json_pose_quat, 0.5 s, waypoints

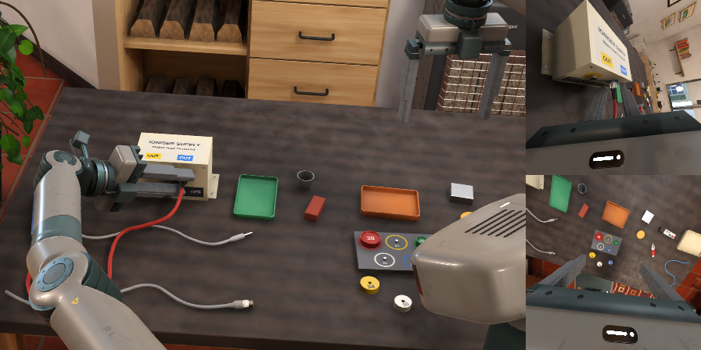R 700 -174 313, 0 0 -100, 0 -100 0, 128. L 880 244 59, 35 -85 -39, -8 -44 89, 31. Camera -367 334 1015, 79 -16 -60, -16 -99 5
{"right": {"position": [0.700, -0.174, 0.313], "rotation": [0.001, 1.000, -0.001, -0.001], "gripper": 0.128}, "left": {"position": [0.880, 0.244, 0.059], "rotation": [0.524, 0.831, 0.060, 0.175], "gripper": 0.031}}

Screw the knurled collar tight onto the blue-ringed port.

{"right": {"rotation": [0.001, 1.000, -0.001, 0.000]}, "left": {"position": [0.880, 0.245, 0.059], "rotation": [0.525, 0.831, 0.060, 0.174], "gripper": 0.008}}
